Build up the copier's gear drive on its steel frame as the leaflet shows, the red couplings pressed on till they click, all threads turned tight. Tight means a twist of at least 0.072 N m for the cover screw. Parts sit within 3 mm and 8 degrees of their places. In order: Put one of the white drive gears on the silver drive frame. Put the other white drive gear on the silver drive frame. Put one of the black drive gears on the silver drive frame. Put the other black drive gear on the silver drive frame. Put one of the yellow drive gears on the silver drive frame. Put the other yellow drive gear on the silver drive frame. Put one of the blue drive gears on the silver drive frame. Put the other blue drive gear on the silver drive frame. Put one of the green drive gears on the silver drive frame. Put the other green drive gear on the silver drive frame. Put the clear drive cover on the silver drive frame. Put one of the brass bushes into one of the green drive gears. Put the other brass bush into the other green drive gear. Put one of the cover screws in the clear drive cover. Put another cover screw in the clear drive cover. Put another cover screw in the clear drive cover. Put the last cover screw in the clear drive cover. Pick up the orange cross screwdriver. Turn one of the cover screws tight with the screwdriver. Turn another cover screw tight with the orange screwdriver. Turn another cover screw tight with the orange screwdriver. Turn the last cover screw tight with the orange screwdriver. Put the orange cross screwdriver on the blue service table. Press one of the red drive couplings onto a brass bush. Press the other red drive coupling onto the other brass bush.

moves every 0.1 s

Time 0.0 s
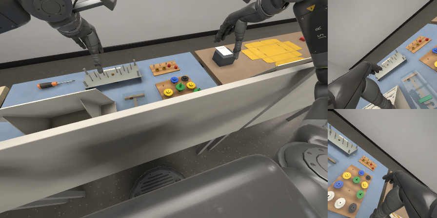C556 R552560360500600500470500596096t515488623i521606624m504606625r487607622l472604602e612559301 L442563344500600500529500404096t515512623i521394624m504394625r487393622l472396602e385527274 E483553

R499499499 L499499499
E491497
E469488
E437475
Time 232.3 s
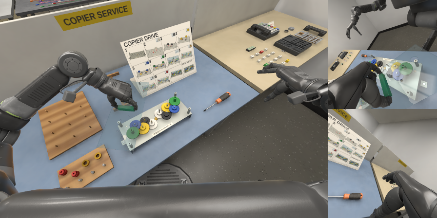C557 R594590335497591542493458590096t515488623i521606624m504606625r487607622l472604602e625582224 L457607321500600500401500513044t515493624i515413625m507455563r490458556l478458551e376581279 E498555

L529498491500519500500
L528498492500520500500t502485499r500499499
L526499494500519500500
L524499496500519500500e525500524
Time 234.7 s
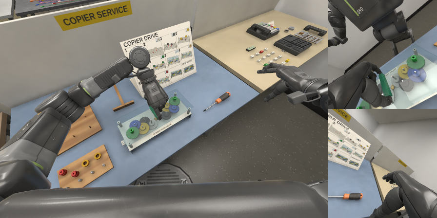C557 R594590335497591542493458590096t515488623i521606624m504606625r487607622l472604602e624582224 L485614320500600501446500584044t515493625i515414625m507455563r490457555l478458551e412585305 E498555

hold
hold
hold
hold
hold
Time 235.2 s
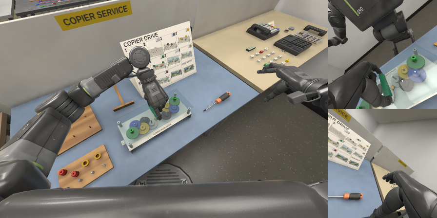C557 R594590335497591542493458590096t515488623i521606624m504606625r487607622l472604602e624582224 L485614320500600501446500584044t515493625i515414625m507455563r490457555l478458551e412585305 E498555

hold
L500499499
L500500499
L500501499
L500502500t500485499
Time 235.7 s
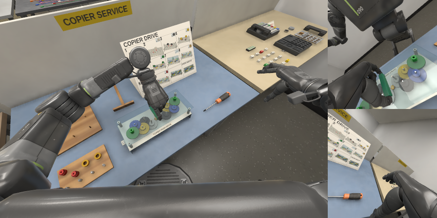C557 R594590335497591542493458590096t515488623i521606624m504606625r487607622l472604602e624582224 L485615320500600501446500584044t515493625i515414625m507455563r490457555l478458551e412585305 E498555

L500503500
L499503499
L499502499500501500500
L499502500
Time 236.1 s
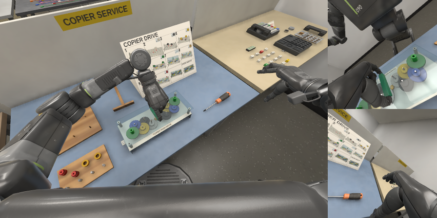C557 R594590335497591542493458590096t515488623i521606624m504606625r487607622l472604602e624582224 L486616320500600501446500584044t515493625i515414625m507455563r490457555l478458551e412586304 E498555

L499502500
hold
L499499500
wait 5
L499499499t500489500i501511500
L499499499499499499500t500496500i500504500
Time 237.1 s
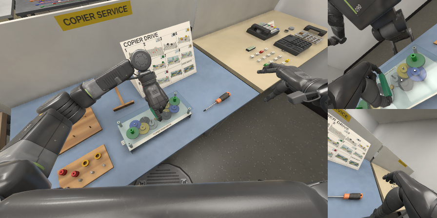C557 R594590335497591542493458590096t515488623i521606624m504606625r487607622l472604602e624582224 L486617320500600501447499585044t515493625i515414625m507455563r490457555l478458551e412586304 E498555

Lt500501500i500499500
Lt500501500i500498500
Lt500501500i500498500
Lt500502500i500498500
Lt500505500i500494500m500500502r500501501l500501501
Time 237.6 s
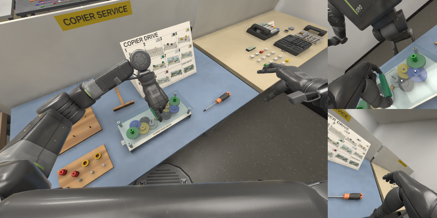C557 R594590335497591542493458590096t515488623i521606624m504606625r487607622l472604602e624582224 L486617320501600500446501584049t515497624i515410625m507455563r490457556l478458551e412586304 E498555

Lt500505500m500501506r500501502
Lt500503500r500501505l500501504
L499497500m500500506r500501504l500501504
L499493500m500500506r500501507l501501506
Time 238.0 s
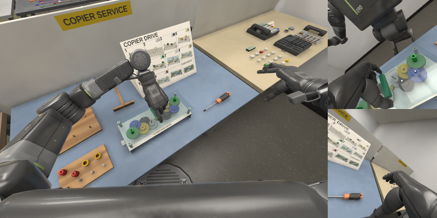C557 R594590335497591542493458590096t515488623i521606624m504606625r487607622l472604602e624582224 L486616320501600500446501584055t515501625i515406625m507456570r490459560l478460555e412586304 E498555

L499487500
L499482500r500501504l501501504
L499481500m500500501l500500502
L499484499l500500501e499488505
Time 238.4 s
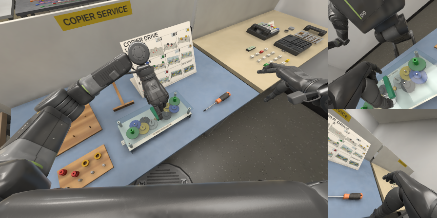C557 R594590335497591542493458590096t515488623i521606624m504606625r487607622l472604602e624582224 L486610320501600500446501584054t515501625i515406625m506456574r490460566l479461559e412583306 E498555

L499490500e498489504
hold
L499499500
hold
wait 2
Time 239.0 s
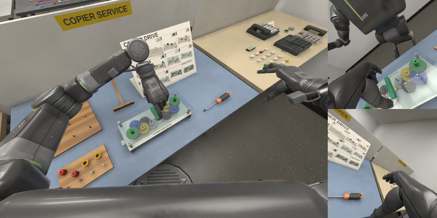C557 R594590335497591542493458590096t515488623i521606624m504606625r487607622l472604602e624582224 L486608320501600500446501584054t515501625i515406625m506456574r490460566l479461560e412581307 E498555

B500496501
B499490503
B498483505
B498477507
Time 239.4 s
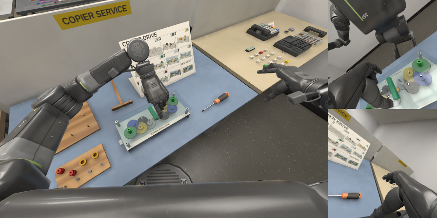C557 R595590335497591542493458590096t515488623i521606624m504606625r487607622l472604602e624582224 L486608320501600500446501584054t515501625i515406625m506456574r490460566l479461560e412581307 E498555

B497470508
B497465510
B496459512
B496455514
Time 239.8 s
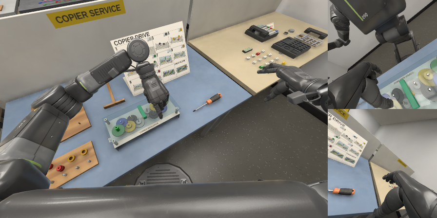C557 R595590335497591542493458590096t515488623i521606624m504606625r487607622l472604602e622582223 L486608320501600500446501584054t515501625i515406625m506456574r490460566l479461560e410581307 E498555

B495449515
B495447515
B495443516
B495441517
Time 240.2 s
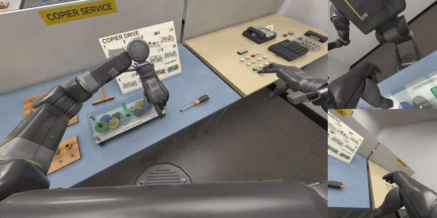C557 R594590335497591542493458590096t515488623i521606624m504606625r487607622l472604602e621582224 L486608320501600500446501584054t515501625i515406625m506456574r490460566l479461560e409581308 E498555

B495438519
B495437519
B495437518
B495437518
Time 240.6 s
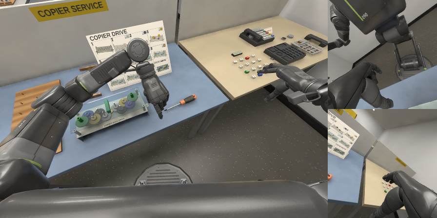C557 R594590335497591542493458590096t515488623i521606624m504606625r487607622l472604602e621582223 L486608320501600500446501584054t515501625i515406625m506456574r490460566l479461560e409581307 E498555

B495439518
B495441517
B495443517
B495446516
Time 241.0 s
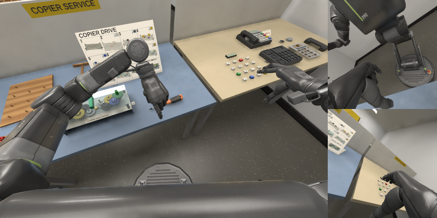C557 R594590335497591542493458590096t515488623i521606624m504606625r487607622l472604602e621582224 L485608320501600500446501584054t515501625i515406625m506456574r490460566l479461560e409581307 E498555

B495450515
B496454513
B497458512
B497465510
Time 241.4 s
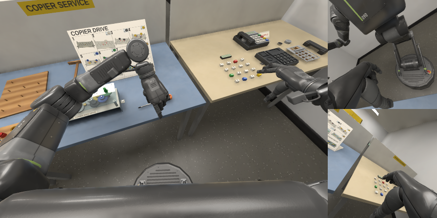C557 R594590335497591542493458590096t515488623i521606624m504606625r487607622l472604602e622582224 L485608320501600500446501584054t515501625i515406625m506456574r490460566l479461560e409581307 E498555

B497470509
B498476507
B498483505
B499490503
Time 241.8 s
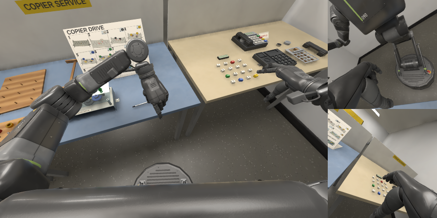C557 R594590335497591542493458590096t515488623i521606624m504606625r487607622l472604602e623582224 L485608320501600500446501584054t515501625i515406625m506456574r490460566l479461560e410581306 E498555

hold
hold
hold
hold
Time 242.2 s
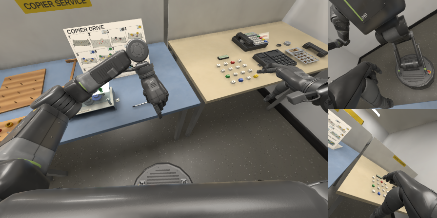C557 R594590335497591542493458590096t515488623i521606624m504606625r487607622l472604602e625582224 L485608320501600500446501584054t515501625i515406625m506456574r490460566l479461560e412581306 E498555

hold
E502499
E518492
E548479
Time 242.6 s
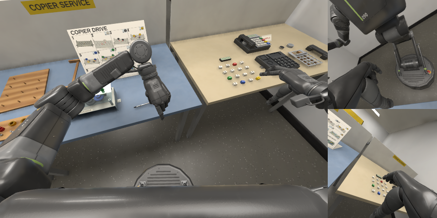C556 R598590331498591542496458591096t515488623i521606624m504606625r487607622l472604602e624583219 L489608320501600500449501586054t515501625i515406625m506456574r490460566l479461560e414581309 E500554

E582464
R498498500 E607453
E615450
E605455
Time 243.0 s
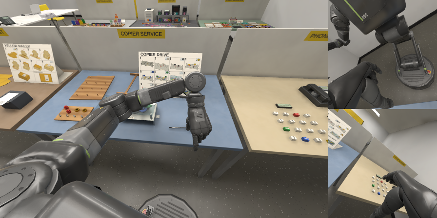C545 R630593275516591539535458584096t515488623i521606624m504606625r487607622l472604602e606586163 L526612312500600499491501600054t515501625i515406625m506456574r490460566l479461560e454584334 E526543

E575467
hold
hold
hold
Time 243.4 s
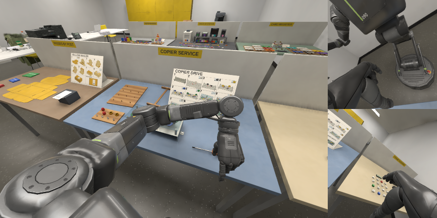C540 R636595248524591535551458575096t515488623i521606624m504606625r487607622l472604602e590588142 L542614303500600499510501599054t515501625i515406625m506456574r490460566l479461560e475586339 E537538

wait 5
Lt500503500i500497500
Lt500507499i500493499
Lt500510499i500491499
Lt500508499i500492499
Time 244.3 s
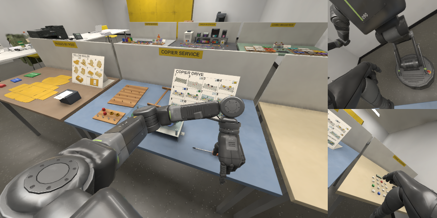C540 R636595247524591535551458575096t515488623i521606624m504606625r487607622l472604602e590588141 L542614303500600499510501599065t515507624i515398625m506456574r490460566l479461560e476586339 E537538

hold
hold
hold
hold
L493500505500497500500t501495501i500505501
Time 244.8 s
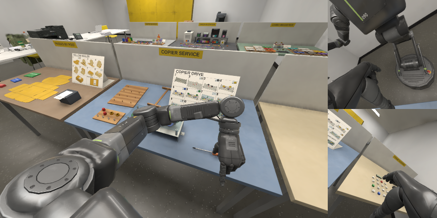C540 R636595247524591535551458575096t515488623i521606624m504606625r487607622l472604602e590588141 L542614303500600499510501599070t515512623i515396624m506456574r490460566l479461560e476586339 E537538

L486500511499493500500t501490501i500511501
L476501519499487500500t500486501i500512501
L468501526499482500500t500488497i500508498
L464502529499480501500t500489491i500509490
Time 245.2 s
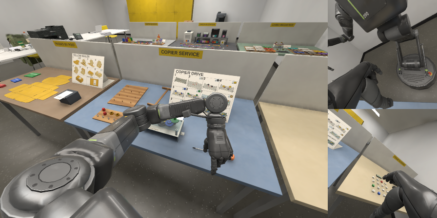C540 R636595247524591535551458575096t515488623i521606624m504606625r487607622l472604602e590588141 L533614310500600498494502600048t515497624i515410626m506456574r490460566l479461560e462588342 E537538

L464501529498480501500t501488483i501511483
L465502528498480501500t501491486i501510485
L465502529498480500500t500490491i501509492
L465502529499480500500t499498498i499500501
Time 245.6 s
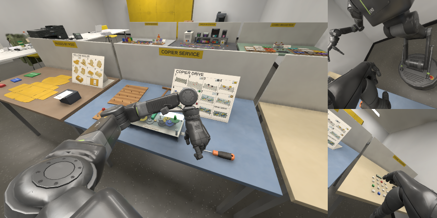C540 R636595247524591535551458575096t515488623i521606624m504606625r487607622l472604602e590588141 L519615322500600496465504594028t516483607i516424608m506456574r490460566l479461560e441587342 E537538

L465501529499480501500t499500499i500502499e450488493
L464501529499480501500t500498499e451485491
L464502530498480501500i501506497l500500499
L465502529498480501500t500498500i500502500l501500500
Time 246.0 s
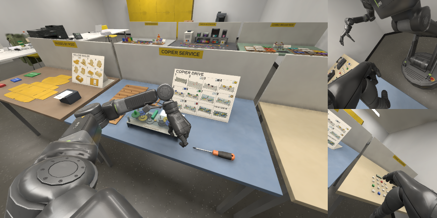C540 R636595247524591535551458575096t515488623i521606624m504606625r487607622l472604602e590588141 L505616334501600494440505580024t516480606i517427607m506456574r490460566l479461559e421582338 E537538

L465502529499480501500t500499500i500501500
L465502529499480500500t501496499i501503499m500500498r500499499l500500499
L465502529499480500500t500501500i500501500m500500501r500500501l499500500
L465502529498480501500t501500500i500498500m500500501l500500501
